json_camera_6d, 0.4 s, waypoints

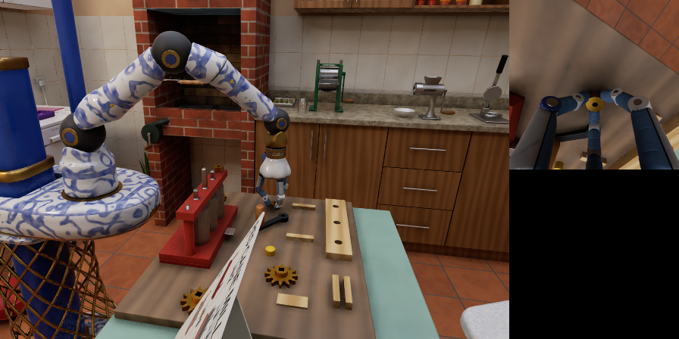R 60 101 1036, -1 94 35, 98 8 -18, 22, tips 0 -16 146, 17 10 146, -18 11 146. Base. Camera 496, 1 -94 -35
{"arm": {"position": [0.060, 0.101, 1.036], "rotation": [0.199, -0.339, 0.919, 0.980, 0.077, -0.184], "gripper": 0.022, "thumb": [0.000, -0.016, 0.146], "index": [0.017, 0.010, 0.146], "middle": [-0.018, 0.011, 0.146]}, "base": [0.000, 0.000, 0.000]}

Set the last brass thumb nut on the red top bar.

{"arm": {"position": [0.041, 0.049, 0.990], "rotation": [-0.118, -0.343, 0.932, 0.993, -0.029, 0.115], "gripper": 0.007, "thumb": [0.000, -0.005, 0.141], "index": [0.004, 0.002, 0.140], "middle": [-0.004, 0.002, 0.139]}, "base": [0.000, 0.000, 0.000]}
